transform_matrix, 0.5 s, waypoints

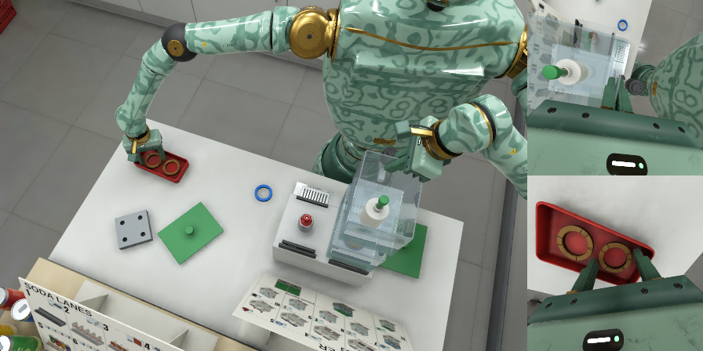R 209 -720 787, 9 2 -100, 34 -94 1, 63. L 340 -39 1178, -6 -39 -92, -99 17 -1, 3. Base. Camera 719 -230 1869, -42 -9 -90, -15 99 -3
right matrix: 0.936 0.339 0.093 0.209 0.338 -0.941 0.023 -0.720 0.096 0.010 -0.995 0.787; gripper: 0.063
left matrix: -0.160 -0.985 -0.062 0.340 -0.905 0.172 -0.388 -0.039 0.393 -0.006 -0.919 1.178; gripper: 0.003
base: 0.000 0.000 0.000

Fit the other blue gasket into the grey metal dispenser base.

right matrix: 0.909 0.405 0.098 0.219 0.403 -0.914 0.034 -0.673 0.104 0.008 -0.995 0.846
left matrix: -0.163 -0.985 -0.056 0.339 -0.904 0.172 -0.391 -0.038 0.394 -0.013 -0.919 1.179; gripper: 0.000
